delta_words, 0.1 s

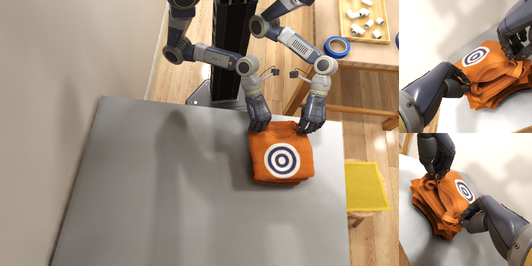R 212 1014 450, 0 96 -28, 38 -26 -89, 0, tips 18 39 124, 21 54 126, 4 51 125, -13 47 122, -28 49 109. L 365 1014 443, -15 95 -27, 12 28 95, 0, tips 16 -45 124, 21 -59 126, 1 -52 125, -13 -48 122, -27 -51 110. Base. Camera 1890, -1 92 39, 100 1 0

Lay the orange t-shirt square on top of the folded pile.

R down 7 away 2 tipaway 0t503542474i497473485m501489493r500501500l500501500 L down 7 away 1 tipaway 0t506460473i498526488m503513493r500500500l500500500 B500500500
